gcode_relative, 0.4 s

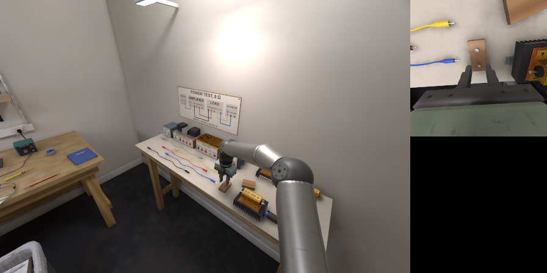R 665 148 60, 0 0 -100, -53 -85 0, 30. Base. Camera 23 163 684, 87 12 -47, 14 -99 0

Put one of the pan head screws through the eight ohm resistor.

G91 G1 X-1.0 Y0.4 Z-18.2 A0.0 B0.0 C0.0 S20.9
